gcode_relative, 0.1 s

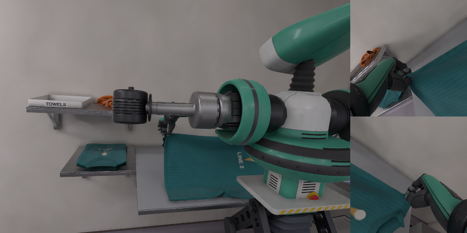R 470 -284 1084, 26 1 -97, 97 0 26, 0, tips 13 45 122, 16 58 126, 4 57 125, -12 51 122, -28 53 109. L 474 310 1064, 28 0 -96, -96 1 -28, 0, tips 17 -47 121, 23 -61 126, 4 -56 124, -13 -53 122, -27 -54 109. Base. Camera -484 514 1354, 95 -23 -19, -22 -97 9

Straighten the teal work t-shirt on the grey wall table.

T2 G91 G1 X0.0 Y0.0 Z0.0 A0.0 B-0.2 C0.0 S0.0
